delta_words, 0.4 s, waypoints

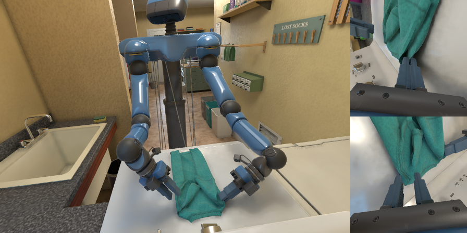R -42 474 411, 56 83 -5, 82 -56 -6, 25. L 137 511 414, -80 57 -18, 57 82 5, 3. Base. Camera 1478, -3 40 91, 100 7 0

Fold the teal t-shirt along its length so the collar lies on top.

R right 26 up 12 away 31 tipaway 1 cw 11 tipleft 10 open 3 L right 0 tipaway 0 close 2 B500500500
